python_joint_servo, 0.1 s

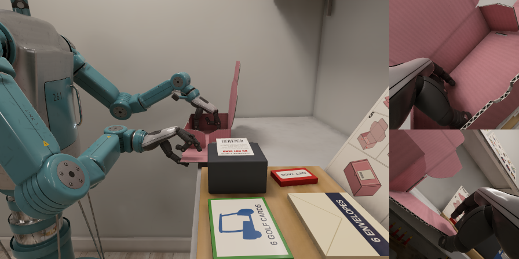R joints 38 23 -78 110 -54 -96 83, 501 -111 847, 71 -26 -66, 64 -14 75, 27, tips 15 17 124, 15 75 125, 7 43 74. L joints 45 14 -23 89 25 -79 4, 605 149 837, 0 -2 -100, -93 36 -1, 41, tips 15 -9 124, 15 -86 126, 6 -44 73. Torso joints 257. Base. Camera 417 -763 1118, 14 95 -28, 99 -16 -4
right.servo_j([0.663, 0.394, -1.353, 1.919, -0.938, -1.675, 1.444])
right.gripper.move(0.027)
right.move_thumb(0.015, 0.017, 0.124)
right.move_index(0.015, 0.075, 0.125)
right.move_middle(0.007, 0.043, 0.074)
left.servo_j([0.780, 0.239, -0.394, 1.559, 0.441, -1.381, 0.065])
left.gripper.move(0.041)
left.move_thumb(0.015, -0.009, 0.124)
left.move_index(0.015, -0.086, 0.126)
left.move_middle(0.006, -0.044, 0.073)
torso.move(0.257)
base.move(0.000, 0.000, 0.000)

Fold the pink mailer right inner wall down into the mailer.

right.servo_j([0.701, 0.406, -1.333, 2.003, -0.892, -1.684, 1.379])
right.gripper.move(0.031)
right.move_thumb(0.015, 0.014, 0.124)
right.move_index(0.014, 0.078, 0.125)
left.servo_j([0.775, 0.235, -0.404, 1.517, 0.437, -1.375, 0.058])
left.gripper.move(0.045)
left.move_thumb(0.015, -0.006, 0.124)
left.move_index(0.015, -0.088, 0.126)
left.move_middle(0.006, -0.044, 0.072)
